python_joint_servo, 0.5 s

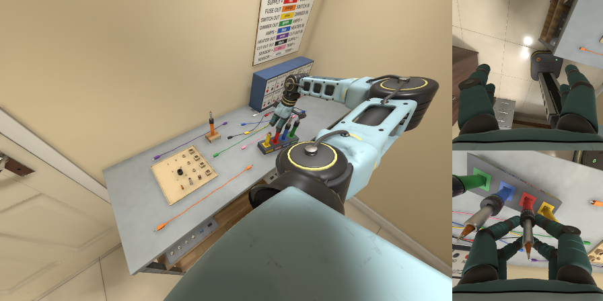R joints 69 113 -89 86 -77 68 63, 260 -663 134, 10 0 -100, 4 100 1, 16, tips 18 -16 130, 19 16 130, -19 4 127, -19 -5 127. L joints 136 67 -115 118 -67 98 -41, 391 268 328, 0 0 -100, 0 -100 0, 112, tips 19 66 131, 19 -66 131, -19 -66 131, -19 66 131. Torso joints 723. Base. Head -52 50. Camera 100 -62 619, 40 -51 -76, -78 -62 0
right.servo_j([1.205, 1.975, -1.553, 1.502, -1.346, 1.179, 1.095])
right.gripper.move(0.016)
right.move_thumb(0.018, -0.016, 0.130)
right.move_index(0.019, 0.016, 0.130)
right.move_middle(-0.019, 0.004, 0.127)
right.move_ring(-0.019, -0.005, 0.127)
left.servo_j([2.365, 1.162, -2.009, 2.052, -1.167, 1.702, -0.722])
left.gripper.move(0.112)
left.move_thumb(0.019, 0.066, 0.131)
left.move_index(0.019, -0.066, 0.131)
left.move_middle(-0.019, -0.066, 0.131)
left.move_ring(-0.019, 0.066, 0.131)
torso.move(0.723)
base.move(0.000, 0.000, 0.000)
head.move(-0.901, 0.864)

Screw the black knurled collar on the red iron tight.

right.servo_j([1.205, 1.975, -1.550, 1.506, -1.347, 1.184, 0.998])
right.gripper.move(0.026)
right.move_thumb(0.017, -0.021, 0.130)
right.move_index(0.019, 0.021, 0.131)
right.move_middle(-0.019, 0.009, 0.128)
right.move_ring(-0.019, -0.010, 0.128)
head.move(-0.899, 0.865)
